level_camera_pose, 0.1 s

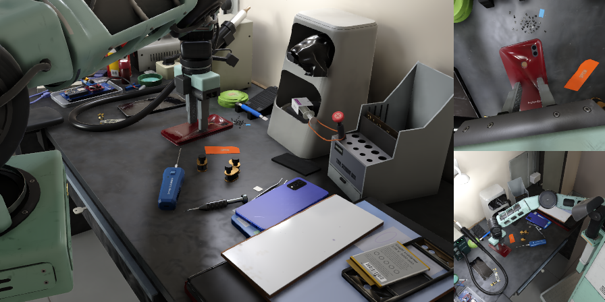R -66 467 1011, 0 100 0, 61 1 -79, 32. Camera 493, 0 47 88, 100 0 0
R483617503500600500561501421032

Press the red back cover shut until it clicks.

R483618503
